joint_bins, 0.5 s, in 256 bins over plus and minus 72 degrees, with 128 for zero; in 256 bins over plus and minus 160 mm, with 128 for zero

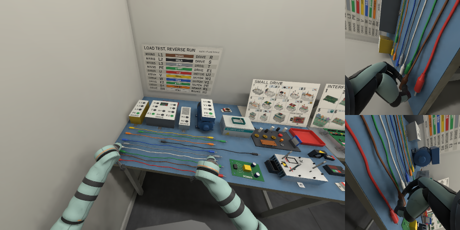R joints 4 16 -27 123 13 -128 70, 362 -260 18, -13 -48 -86, 96 -27 0, 2, tips 15 29 90, 16 49 92, 5 37 56. L joints 17 18 -16 105 17 -89 25, 506 260 18, 13 49 -86, -96 27 0, 1, tips 15 -29 90, 15 -48 92, 6 -37 55. Torso joints 267. Base. Head -7 36. Camera 132 -11 602, 74 -10 -66, -12 -99 1

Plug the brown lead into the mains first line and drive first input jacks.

129 124 130 132 129 122 125 0 127 122 132 126 133 132 128 129 127 130 128 129 132 132 120 129 0 127 133 131 127 124 131 128 127 127 129 128 128 128 128 128
